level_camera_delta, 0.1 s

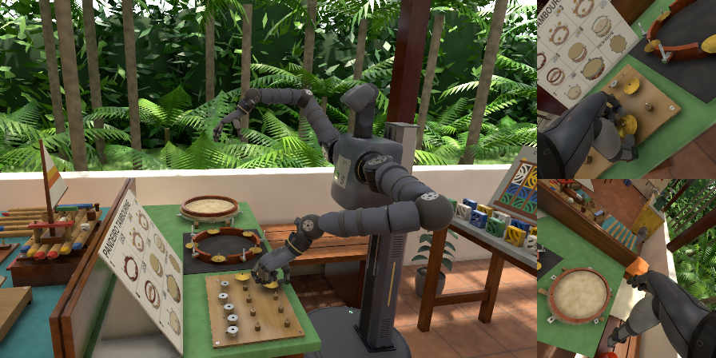R -169 253 1602, 0 100 0, -99 0 -17, 96, tips 15 -12 123, 21 106 124, 4 106 125, -13 107 122, -28 104 102. L 28 575 929, -2 100 0, 100 2 9, 23, tips 16 -20 107, 17 -71 108, 7 -44 70, -10 -40 62, -21 -39 56. Base. Camera 581, 1 26 97, 100 -4 0

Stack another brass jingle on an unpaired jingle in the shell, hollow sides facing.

R500500500 L500501500500500500497t500498499i501503499m500500497r500500499l500499498 B500500500
